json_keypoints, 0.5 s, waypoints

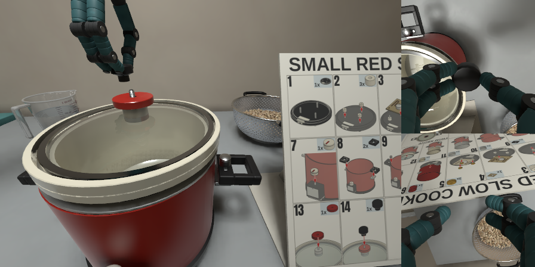R 437 -373 301, 0 0 -100, 11 99 0, 40, tips 0 -29 146, 12 28 147, -12 28 146. L 495 110 252, 0 0 -100, 97 -25 0, 26, tips 0 22 145, 12 -21 146, -12 -22 146. Base. Head -4 29. Camera 199 -6 272, 87 -6 -48, -7 -100 0
{"right": {"points": [436.9, -372.9, 421.1, 433.5, -403.2, 301.2, 440.1, -343.2, 301.0], "thumb": [0.0, -29.4, 145.7], "index": [11.5, 28.0, 146.6], "middle": [-11.5, 28.2, 146.2]}, "left": {"points": [495.9, 109.5, 371.8, 517.7, 104.0, 251.7, 473.0, 115.4, 251.9], "thumb": [0.0, 21.9, 145.1], "index": [11.5, -20.6, 146.4], "middle": [-11.5, -22.0, 146.5]}, "base": [0.0, 0.0, 0.000], "head": [-0.069, 0.505]}

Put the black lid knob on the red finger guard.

{"right": {"points": [436.5, -372.7, 421.9, 433.3, -402.9, 302.0, 439.9, -342.9, 301.8], "thumb": [0.0, -29.0, 145.0], "index": [11.5, 27.6, 146.3], "middle": [-11.5, 28.3, 146.2]}, "left": {"points": [395.7, 55.6, 415.6, 411.3, 56.4, 295.5, 378.7, 55.1, 295.7], "thumb": [0.0, 20.9, 144.3], "index": [11.5, -19.9, 146.4], "middle": [-11.5, -19.1, 145.5]}, "base": [0.1, -0.1, 0.000]}
